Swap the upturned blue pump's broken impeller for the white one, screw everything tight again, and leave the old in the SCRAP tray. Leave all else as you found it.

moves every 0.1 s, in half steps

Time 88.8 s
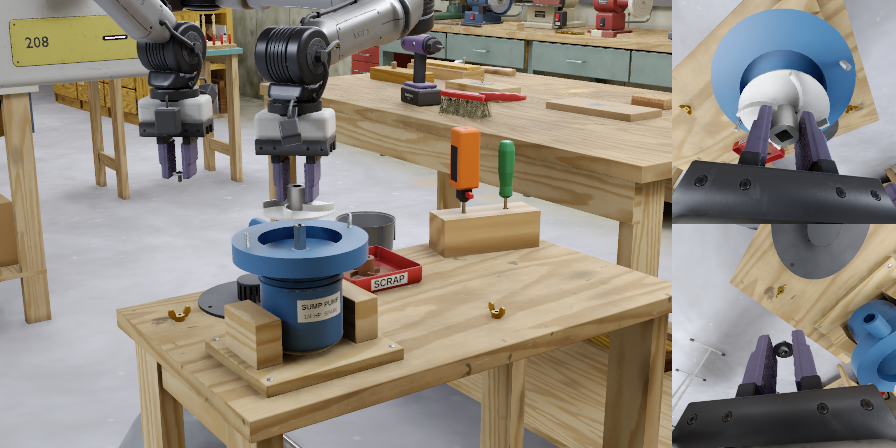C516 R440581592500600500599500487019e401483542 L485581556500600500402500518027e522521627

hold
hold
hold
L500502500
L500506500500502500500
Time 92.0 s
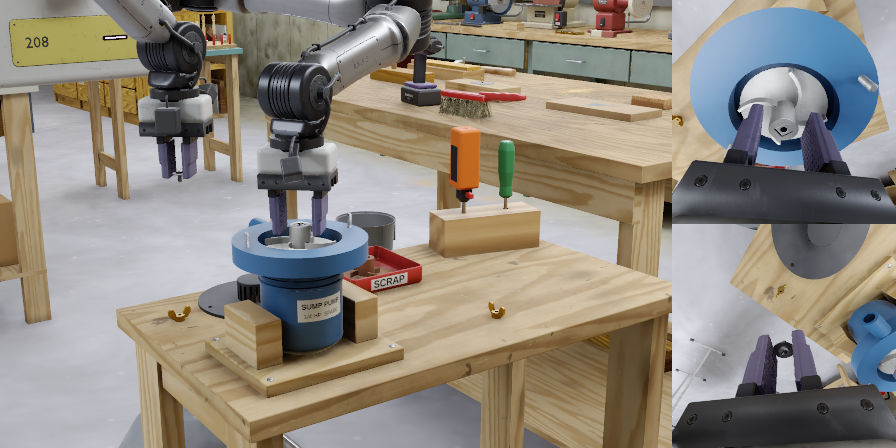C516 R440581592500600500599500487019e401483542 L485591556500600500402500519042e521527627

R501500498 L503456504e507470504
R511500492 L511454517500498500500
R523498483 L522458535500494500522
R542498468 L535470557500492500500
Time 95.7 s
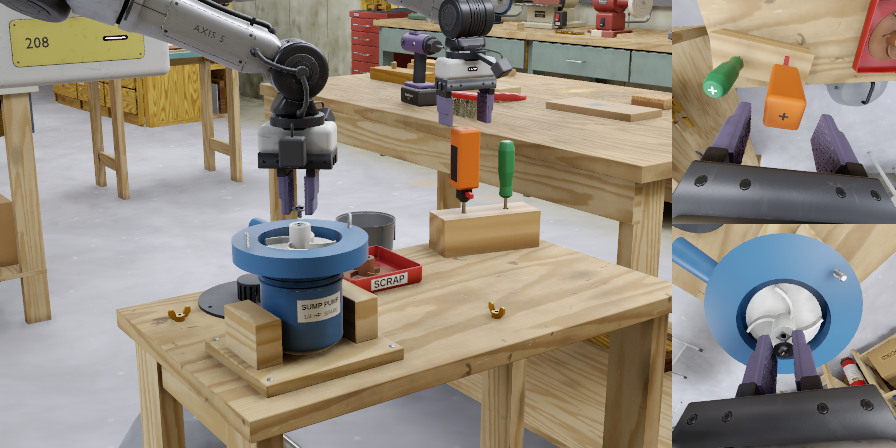C516 R485585555500600500599500487019e410507545 L552577673500600500406500466064e506512738

R500514500 L501546498
R500514500 L501548498
R500510500 L500546500
R500506500 L500542500
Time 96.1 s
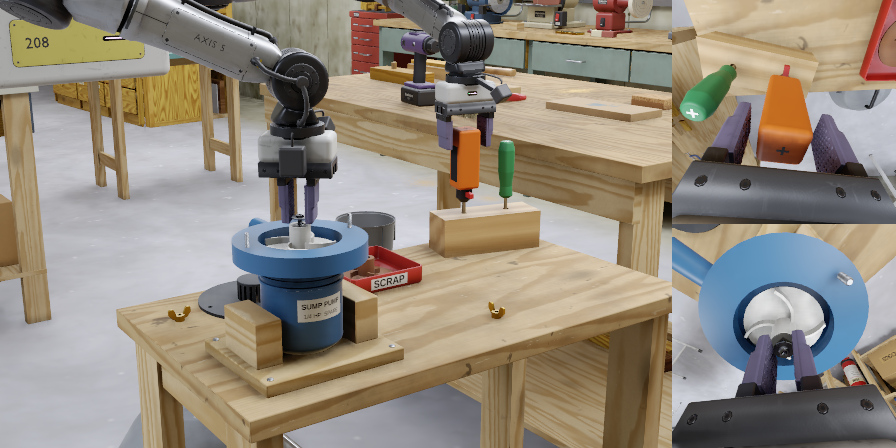C516 R485588555500600500599500487019e411509546 L553589673500600500406500466064e509512736

L500530500
L500520500
hold
hold
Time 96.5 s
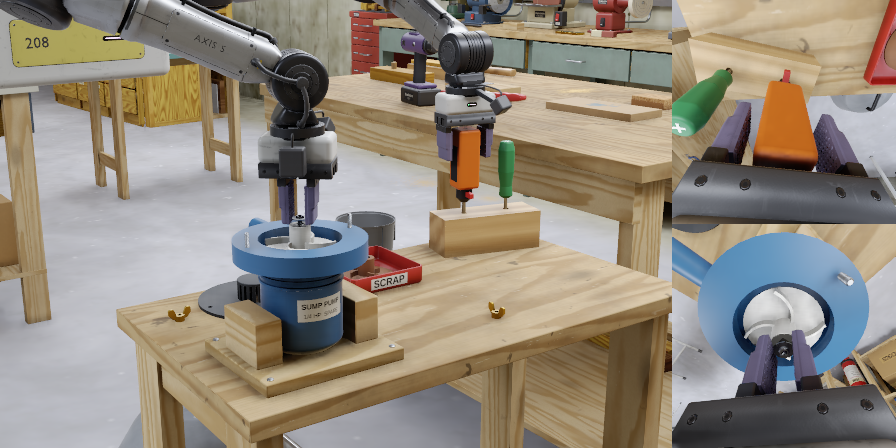C516 R485588555500600500599500487019e411510546 L553592673500600500406500466064e510513734

L500500500500500500460
L500500500500500500460
L500500500500500500460
hold
L500500500500500500460
L500500500500500500460
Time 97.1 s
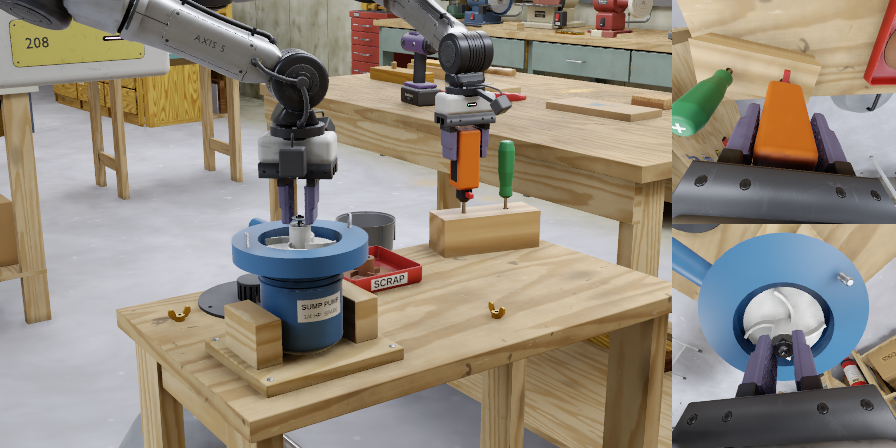C516 R485588555500600500599500487019e411509546 L553592673500600500406500466043e510513734

L500500500500500500460
L500500500500500500490
L500500500500500500490
L500500500500500500490
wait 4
R500502500 L500494500
L500486500e495504504
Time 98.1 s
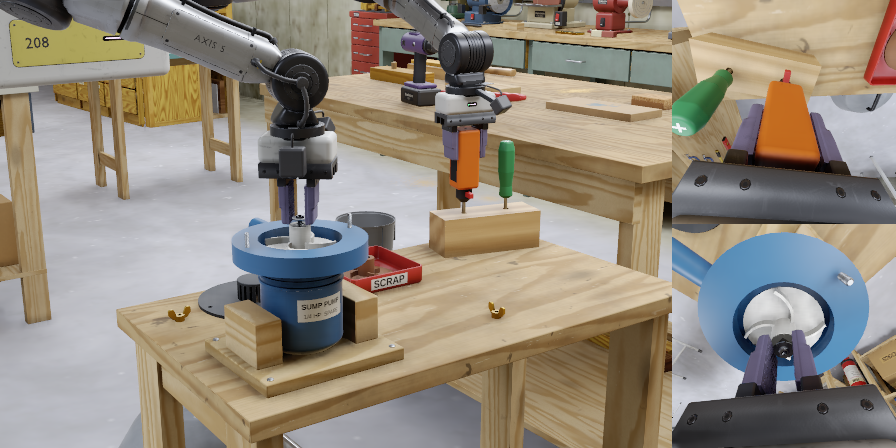C516 R485588555500600500599500487019e411510546 L553592673500600500406500466042e510512734

R500502500e504498502 L500472500e493504510
R500502500e503494504 L500458500e487500511
R502502501 L500450500e490500510
R502502501500500500517 L500448500
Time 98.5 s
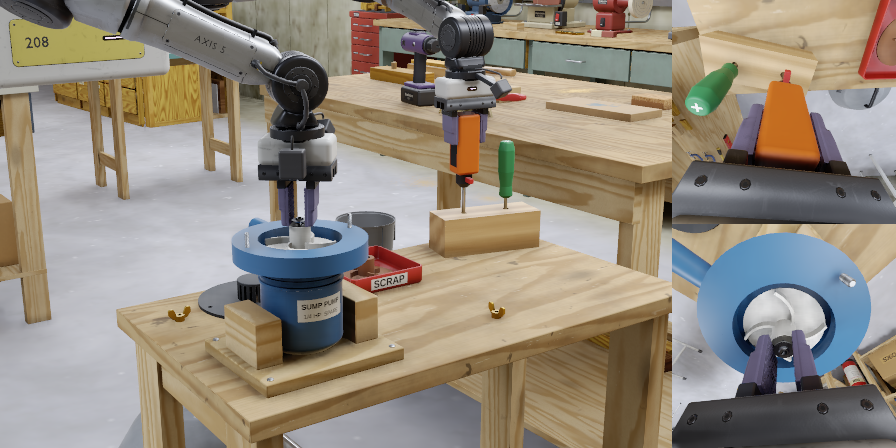C516 R485589555500600500599500487019e411509546 L552584673500600500406500466042e508513737

L500448500
L503448499
L503450499
L502456501
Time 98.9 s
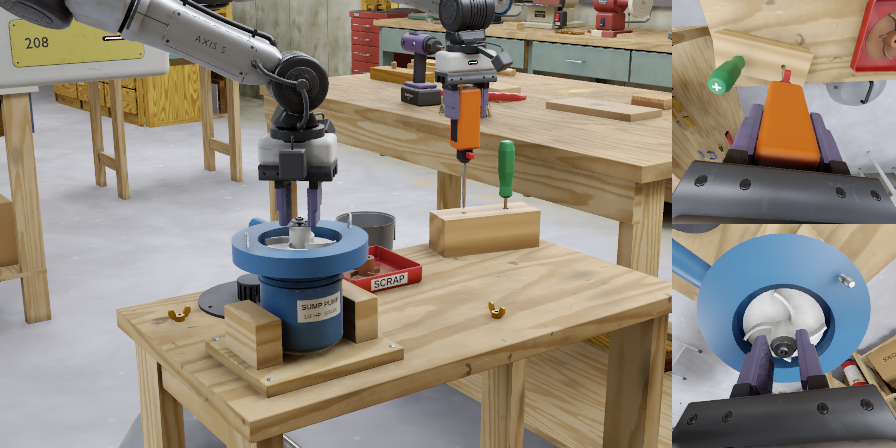C516 R485589555500600500599500487031e411509546 L553573673500600500406500466042e506512739

L500470500
L500482500
L500490500
hold
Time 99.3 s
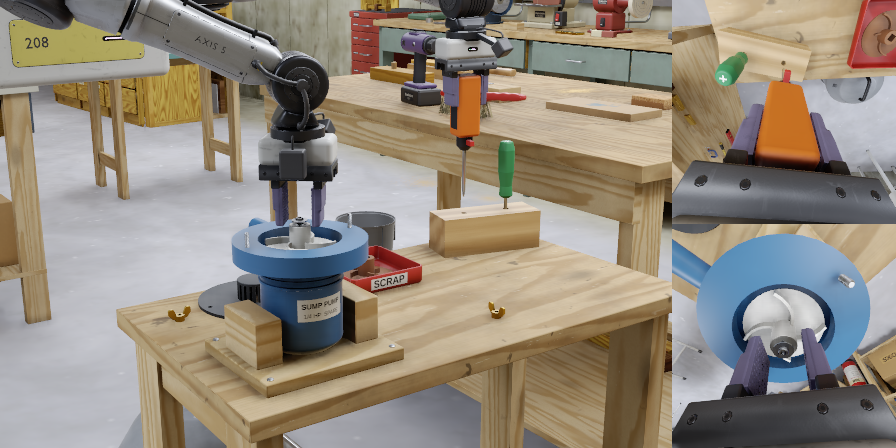C516 R485589555500600500599500487036e411509546 L552569673500600500406500466042e505512739

hold
hold
R500494500 L495494488
R500486500 L486490475
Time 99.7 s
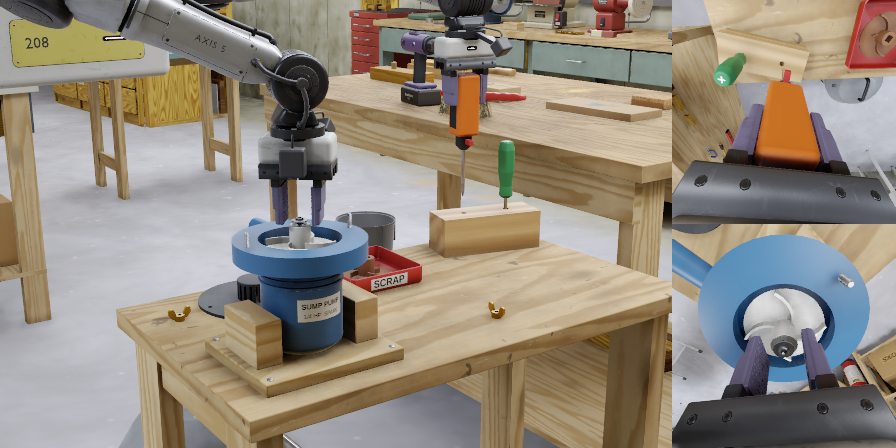C516 R485588556500600500599500487036e411509546 L551568671500600500406500466042e506512739

R499474502500502500500 L475484453
R496464507500508500539 L464480435
R490460527500524500500 L456476422e535506464
R484460546500540500500 L451474414e538506455
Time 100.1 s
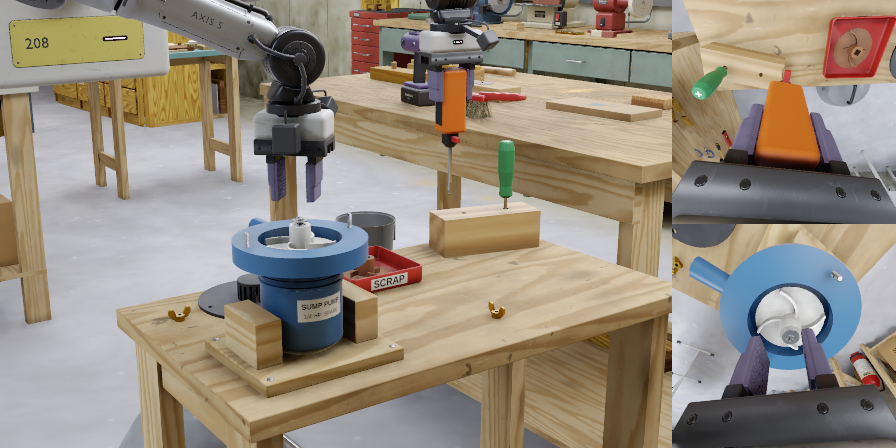C516 R484580560500600500597500474036e410503545 L543564656500600500406500466042e511512733

R475468568500560500500e499442511 L450472412e543504446
R467476582500574500500e503436520 L450472412
R463484594502582501500e510442528 L450472412
R462492595502584501500e512454532 L450472412
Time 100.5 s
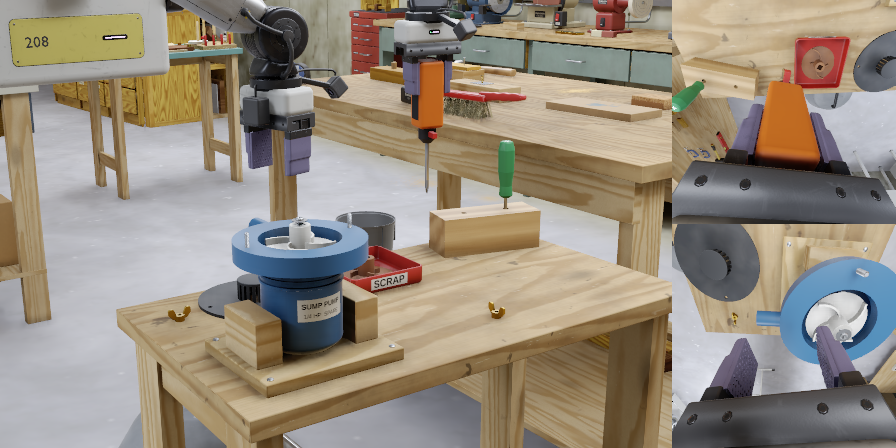C516 R476575578500600500568500426068e411490549 L532558637500600501406500466042e521512720

R465506590500586500500e512488520 L450472412
R468520585500586500500e509528500 L450472412
R471540571502586501500e510562490 L450472412
R478562558502586501500e514578494 L450472412
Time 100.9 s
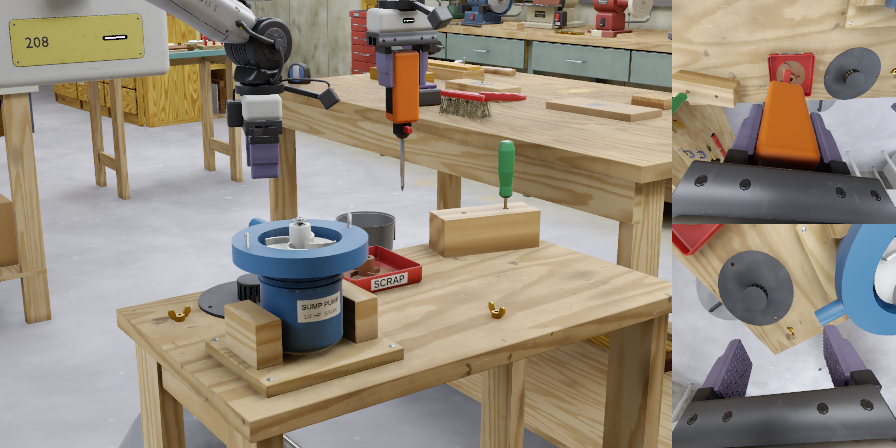C516 R469582595500600500509500400075e413494551 L520552617500600501406501466042e529511701

R483582548500586500500e511606492 L450472412
R484592542500586500500 L450472412
R485594537501586498500e503620504 L450472412499500502500
R487594536500584500500e490634501 L450472412
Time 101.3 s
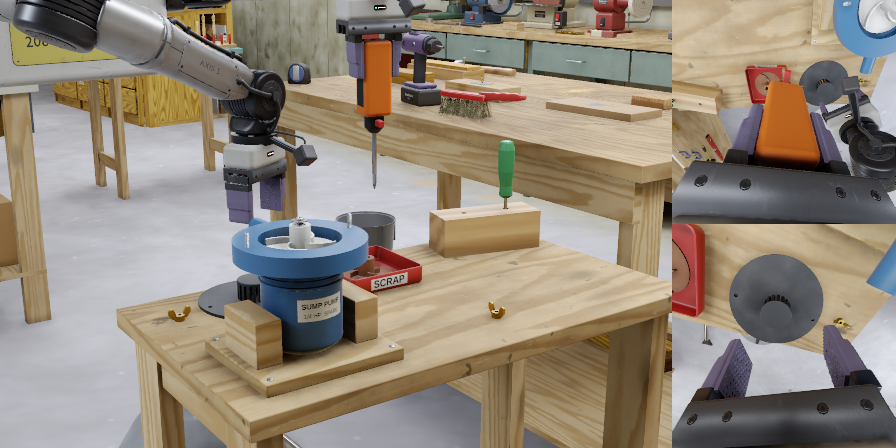C516 R466602604500600500447500415075e415517551 L509546598500600501406500466042e534508678

R486588534500576500500e485626510 L450472412
R488580530498564499500e487594516 L450472412498500499500
R492564519501544498500e493564517 L452472413
R497548510501524498500e490550510 L452472413
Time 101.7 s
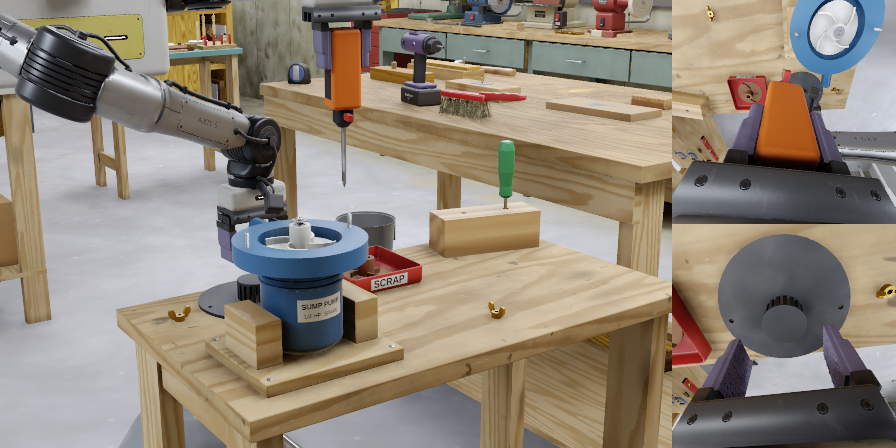C516 R464618610500600500417500444075e413539554 L498541578500600500406500466042e532505655

R499530502500510500500e487540507 L450472412
R500516500e489528503 L449474413
Re495514502 L456480422
L463488434
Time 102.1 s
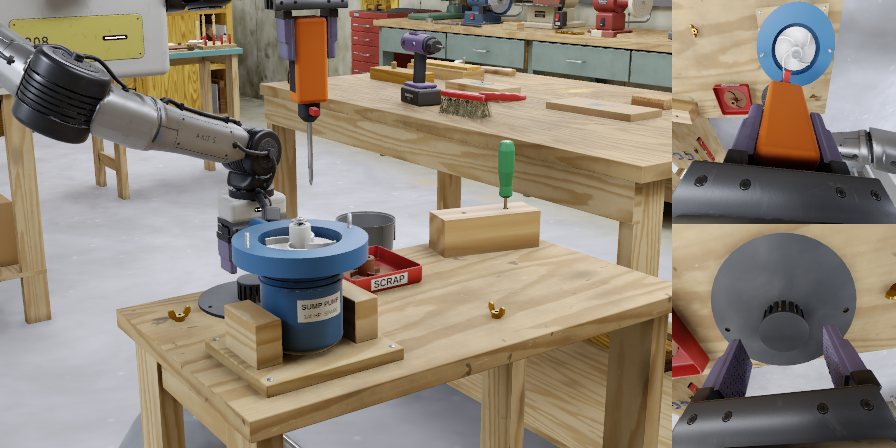C516 R464621610499600500416500446075e411546555 L488536560500600501406500466042e525501634

L475500454
L486512475
L496514491
L499510497
